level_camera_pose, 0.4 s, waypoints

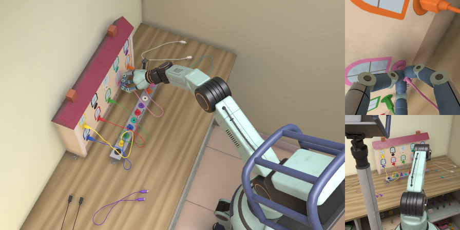R -159 1525 1025, -79 59 15, 49 77 -42, 2, tips 0 -5 142, 11 4 144, -10 3 144. Base. Camera 2420, 4 87 49, 100 -4 0
R460881506421559515549577458002t500500500i500500500m500500500 B500500500

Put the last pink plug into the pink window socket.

R457882507421559515549577458022t500512492i465490473m535489471
